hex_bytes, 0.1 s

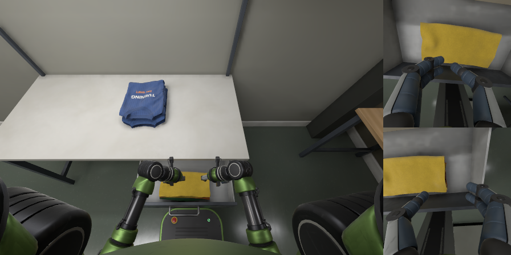R 115 816 201, 0 100 8, 100 0 1, 72, tips 0 -45 146, 12 44 146, -12 44 147. L -86 816 199, 0 100 8, 100 0 1, 12, tips 0 15 145, 12 -14 147, -12 -14 147. Base. Head 0 57. Camera 1667, 0 85 53, 100 0 0

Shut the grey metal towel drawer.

7EF8057F980180B8006D08008008008008008008008008007EF8057F780180B800E4F8008008008008008008008008006C17D4801800800
